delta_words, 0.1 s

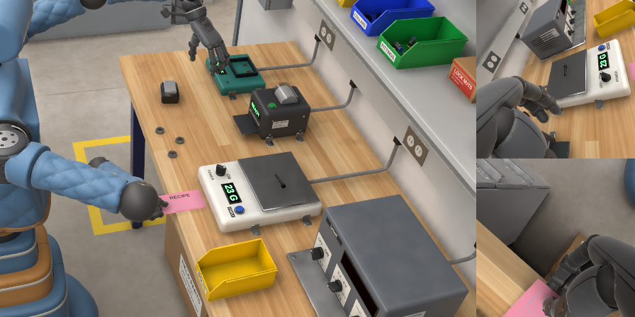R -57 1341 1261, 94 20 27, -14 97 -21, 1, tips 18 39 122, 25 58 124, 6 56 124, -13 53 121. L 25 1076 1611, 1 100 0, -76 1 65, 76, tips 16 0 124, 28 -93 125, 6 -93 125, -17 -93 121. Camera 1346, 8 67 74, 99 -12 0

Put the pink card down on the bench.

R left 1 down 2 open 20t499487501i501512500m500512500r499513500 L right 0 open 1t500500500i500500500m500500500r500500500
